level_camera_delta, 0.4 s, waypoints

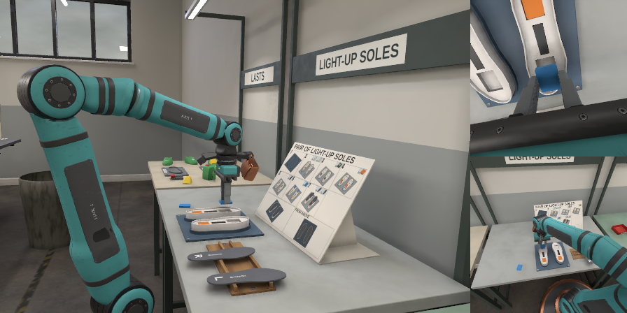R -25 322 1193, 0 100 1, -28 -1 96, 31. Camera 398, 0 15 99, 100 -2 0

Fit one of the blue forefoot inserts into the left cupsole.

R499504498500500500494
